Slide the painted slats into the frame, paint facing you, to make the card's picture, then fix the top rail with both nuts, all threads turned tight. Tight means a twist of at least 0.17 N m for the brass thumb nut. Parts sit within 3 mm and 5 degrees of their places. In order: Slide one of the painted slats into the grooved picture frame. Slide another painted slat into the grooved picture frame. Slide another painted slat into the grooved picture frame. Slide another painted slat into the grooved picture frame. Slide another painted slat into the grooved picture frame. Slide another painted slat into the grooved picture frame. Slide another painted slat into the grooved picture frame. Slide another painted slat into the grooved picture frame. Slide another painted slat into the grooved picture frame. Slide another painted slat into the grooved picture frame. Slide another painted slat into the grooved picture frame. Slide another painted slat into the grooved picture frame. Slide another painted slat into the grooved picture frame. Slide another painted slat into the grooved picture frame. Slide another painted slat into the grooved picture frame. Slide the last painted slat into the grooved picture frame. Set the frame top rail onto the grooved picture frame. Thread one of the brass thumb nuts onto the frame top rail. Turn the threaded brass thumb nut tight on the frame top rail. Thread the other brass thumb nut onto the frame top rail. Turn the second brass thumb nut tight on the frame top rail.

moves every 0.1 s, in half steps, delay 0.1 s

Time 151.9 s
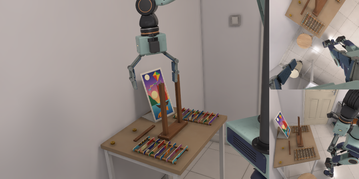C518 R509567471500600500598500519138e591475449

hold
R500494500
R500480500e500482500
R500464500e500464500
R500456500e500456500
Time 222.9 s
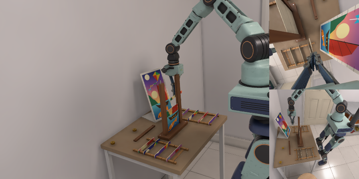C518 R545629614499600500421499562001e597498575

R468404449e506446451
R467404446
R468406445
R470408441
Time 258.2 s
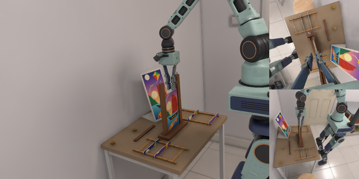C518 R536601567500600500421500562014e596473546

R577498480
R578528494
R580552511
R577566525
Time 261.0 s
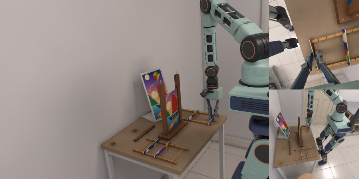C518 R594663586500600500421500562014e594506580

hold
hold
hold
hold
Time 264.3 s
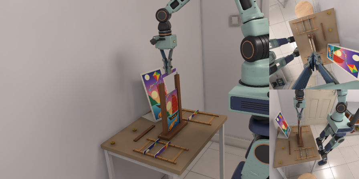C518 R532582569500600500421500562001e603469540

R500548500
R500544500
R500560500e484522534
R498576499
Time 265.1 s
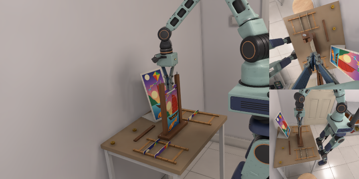C518 R532605569500600499421501562005e596477552

hold
hold
hold
R501474498
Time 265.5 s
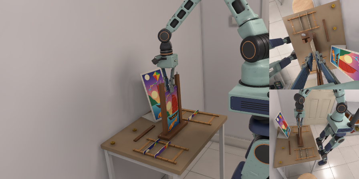C518 R532606569501600499421501562014e595477552

R504448493
R511444470
R518458444
R523474419500500500500
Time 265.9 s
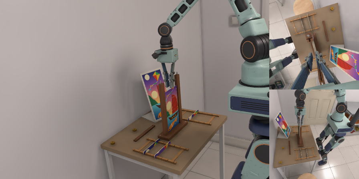C518 R533598567500600500421500562014e599473546

R522488403
R511512406
R496534418
R478560430
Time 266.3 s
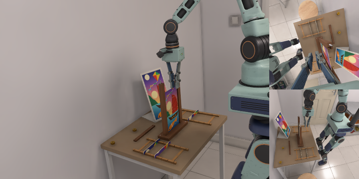C518 R537596546500600501421500562014e600467533

R464578436
R455588444
R452588454
R454590459
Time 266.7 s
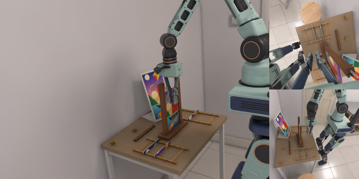C518 R529613533501600500421501562014e581477540

R451592465
R452594467
R452596467
R457596475
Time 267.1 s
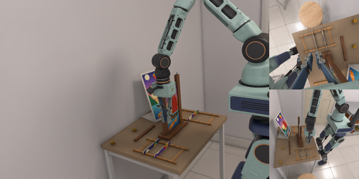C518 R520631526501600500421501562014e565487540

R463596480
R475584487
R488562493
R496532500
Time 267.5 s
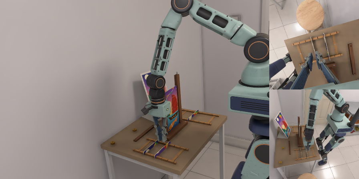C518 R513653521501600500421501562014e547505536

hold
hold
hold
R498518499
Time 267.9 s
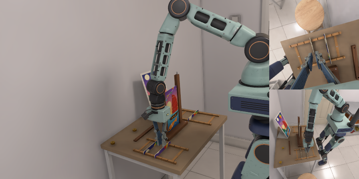C518 R512656521500600500421501562014e546506535

R498534499e483528498
R499538497e481530497
R500530500
R500516500
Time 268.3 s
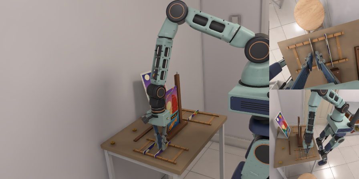C518 R512661520501600500421501562014e543510535

R500504500
hold
R500500500500500500486
hold
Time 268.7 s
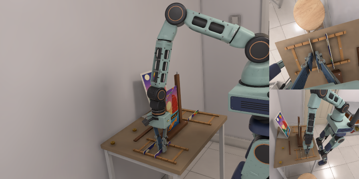C518 R512663521500600500421500562014e542512534

hold
hold
hold
hold
R500496500
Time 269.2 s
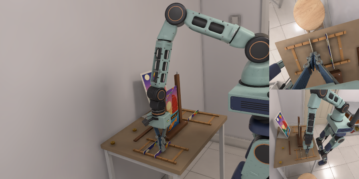C518 R512663521500600500421500562001e542512534

R500470500
R502440501
R504412505
R510398512
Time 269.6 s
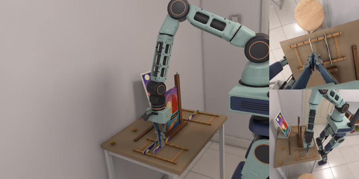C518 R512652521500600500421500562001e548503536

R517392523
R526396532
R531398539
R535402541
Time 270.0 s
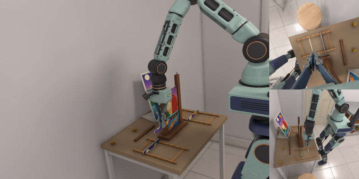C518 R516631526499600500421499562001e561490540

R536404544
R538404547
R539404550
R536406551
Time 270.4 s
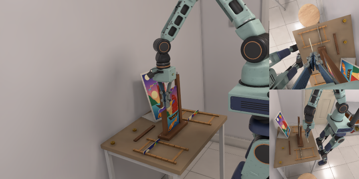C518 R525608537499600500421500562001e586474540

R535408557
R531414562
R524418574
R515430583
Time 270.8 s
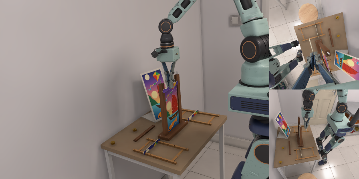C518 R532591548500600500421500562001e599468535

R506446591e522504518
R499464588e511512535
R497488566
R496506541
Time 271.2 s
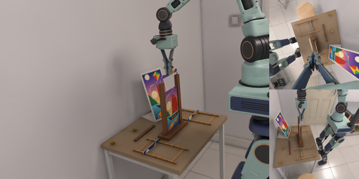C518 R533581566500600499421501562001e604468537

R498510517
hold
hold
R500520500
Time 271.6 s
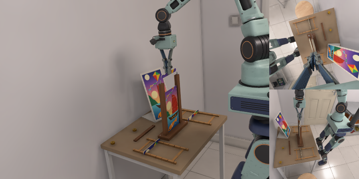C518 R532582569500600500421500562001e604470541

R499542502
R499544502
R500538500
R500544500
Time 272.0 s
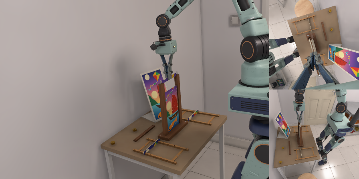C518 R532590569500600500421500562001e601472545

R500556500
R498552499
R500538500502500501510
R500520500502500501508
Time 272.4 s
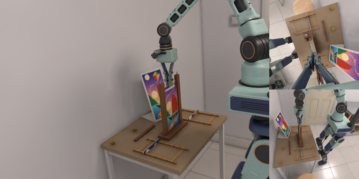C518 R532601569500600500421500562004e598476550

hold
hold
hold
hold
R500474500
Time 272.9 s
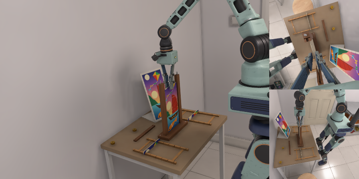C518 R532602569500600500421500562014e597476550

R505450498
R526454498
R547476498
R574500501
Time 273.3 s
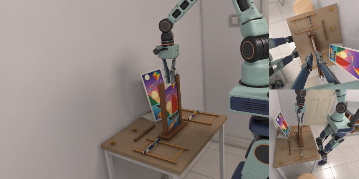C518 R538593569500600500421500562014e603471543

R593520504
R597540513
R586556525
R574570539
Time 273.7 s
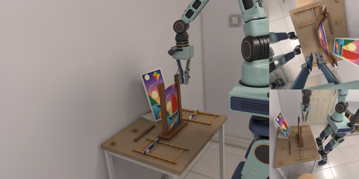C518 R555599571500600500421500562014e609468539

R563578547
R551582554
R540584557
R526586561
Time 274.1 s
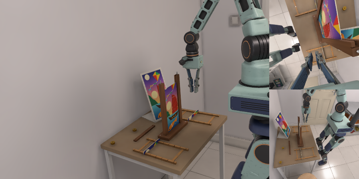C518 R569619583500600499421500562014e611477556

R514586567
R503586567
R496588568
R490588565
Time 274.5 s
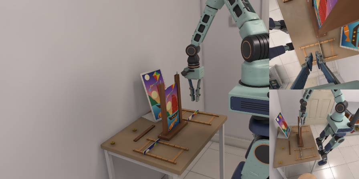C518 R571636595500600499421501562014e609488569

R488588557
R488576539
R492558523
R494532511
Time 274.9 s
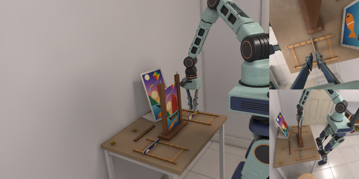C518 R569653605500600499421501562014e604504581

hold
hold
hold
R500516500
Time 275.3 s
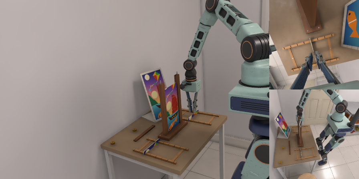C518 R569656606500600500421500562014e601508583

R500532500
R498538499
R498530499
R500516500
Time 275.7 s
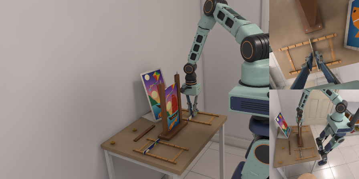C518 R568662606500600500421500562014e599512584

hold
R500500500
R500500500500500500486
hold
hold
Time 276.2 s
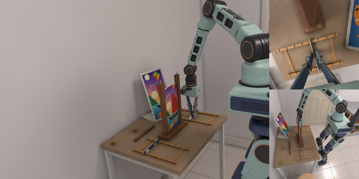C518 R569663606500600500421500562011e598513585

hold
hold
hold
R500494500
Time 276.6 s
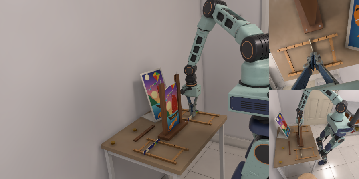C518 R569663606500600500421500562001e598513585

R500470500
R500440500e533456486
R501412494
R499394488
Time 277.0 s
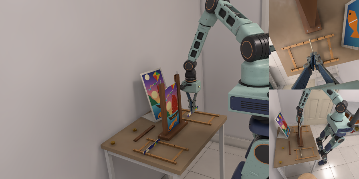C518 R568654606500600500421500562001e601508583

R497390476
R495392466
R490396459
R486396454
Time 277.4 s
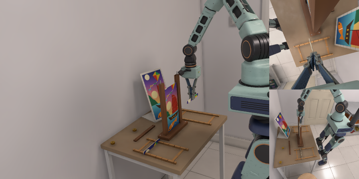C518 R567628599500600501421499562001e610487569

R482398449
R478402448
R473404445
R467404444
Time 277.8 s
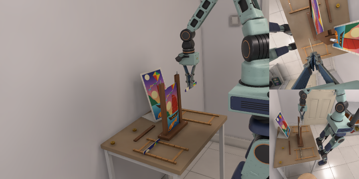C518 R564609590500600501421499562001e613477556

R460410443
R450414444
R434424449
R420434455
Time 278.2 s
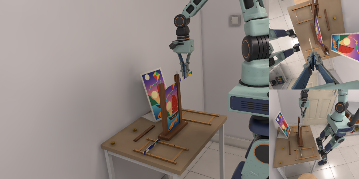C518 R554590578500600501421500562001e613468539

R410452461
R409470467
R430492479
R460508490
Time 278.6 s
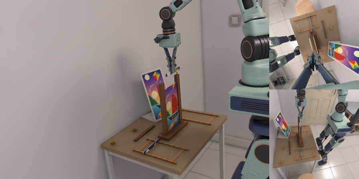C518 R536580570501600500421501562001e607468538

R481510497
hold
hold
hold
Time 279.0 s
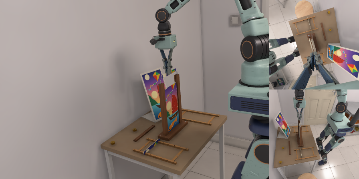C518 R532582570500600500421500562001e604470541

R500520500
R500540500
R500542500
R500534500
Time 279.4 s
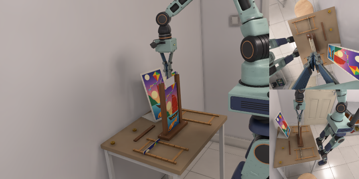C518 R532589570501600500421501562001e602471544

R500530500e497512519
R500530500
R500530500
R498526499500500500510
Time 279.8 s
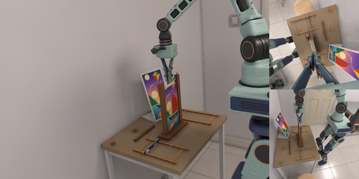C518 R532594570500600500421501562001e601473547

R500516500500500500508
hold
R500500500
hold
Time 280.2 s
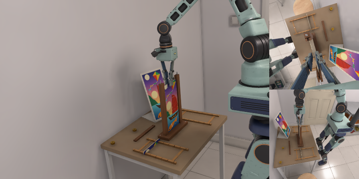C518 R532597570500600500421500562014e600475549

hold
hold
R500474500
R494450499
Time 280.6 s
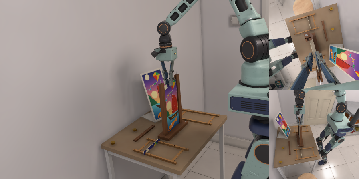C518 R532597569500600500421501562014e600475549

R470446497
R443458492
R420474485
R412488474
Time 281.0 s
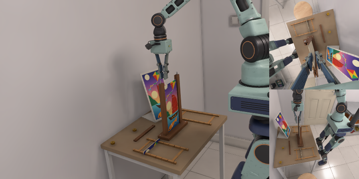C518 R524586569500600500421500562014e599473546

R419510461
R431532452
R448554441
R459570433
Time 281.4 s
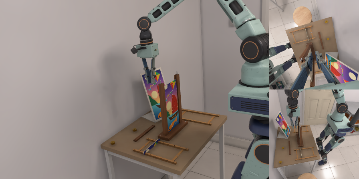C518 R506592558501600500421501562014e583481550

R469578431
R473582431
R476582435
R479588437
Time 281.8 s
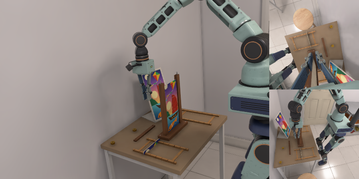C518 R500607545501600500421501562014e574486549

R483592443
R491596450e446546496
R499598463
R506604476
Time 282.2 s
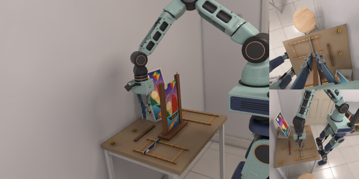C518 R498630533501600500421501562014e558498547

R508606486
R511602492
R508584498
R504560500
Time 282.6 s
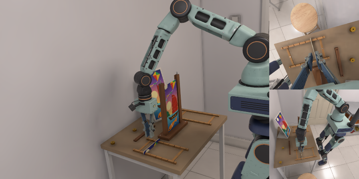C518 R499650530501600500421501562014e550508546

R502532501
R502510501
hold
hold
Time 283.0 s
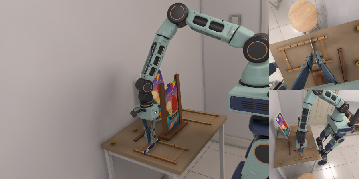C518 R500656531500600500421500562014e547513546

R497516496
R496534495
R497538496
R498528499
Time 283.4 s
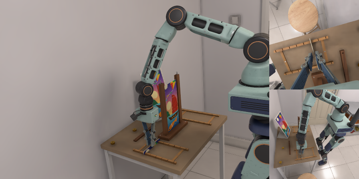C518 R499661530501600500421501562014e545516545

R500516500
hold
R500500500
R500500500500500500486
